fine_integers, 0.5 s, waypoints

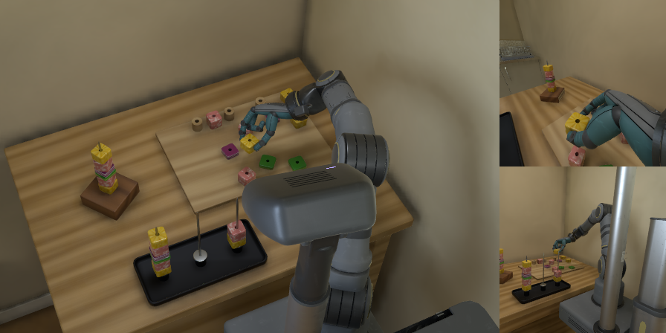R 484 -13 148, -30 63 -71, 90 43 0, 17, tips 13 19 105, 13 59 105, 6 37 53. Base. Camera -440 434 1368, 56 -27 -79, -41 -91 2
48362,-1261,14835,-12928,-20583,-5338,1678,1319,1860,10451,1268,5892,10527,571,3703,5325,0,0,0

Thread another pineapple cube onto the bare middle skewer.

40422,8445,20574,-4933,-23122,-2026,230,1359,2728,10279,1369,5034,10353,569,3700,5372,-6,1,0
